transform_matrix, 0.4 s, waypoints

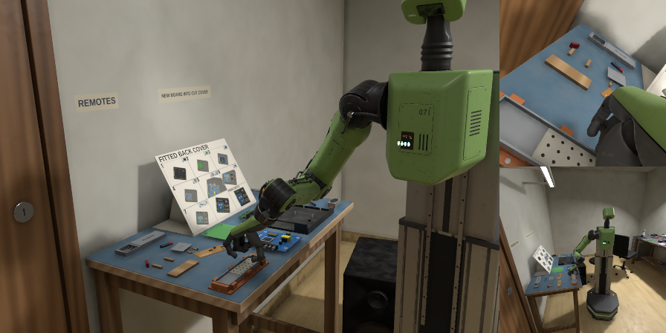R 320 -370 31, 3 3 -100, 30 -95 -2, 30, tips 16 16 107, 16 78 108, 6 43 74, -10 40 66. Base. Camera 1002 446 534, -64 -74 -22, -75 66 -3
matrix: 0.955 0.297 0.027 0.320 0.296 -0.955 0.026 -0.370 0.033 -0.017 -0.999 0.031; gripper: 0.030; thumb: 0.016 0.016 0.107; index: 0.016 0.078 0.108; middle: 0.006 0.043 0.074; ring: -0.010 0.040 0.066
base: 0.000 0.000 0.000

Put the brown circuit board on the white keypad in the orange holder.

matrix: 0.955 0.297 0.027 0.320 0.296 -0.955 0.026 -0.370 0.033 -0.017 -0.999 0.123; thumb: 0.015 0.016 0.107; index: 0.016 0.077 0.108; middle: 0.006 0.044 0.074; ring: -0.010 0.041 0.066
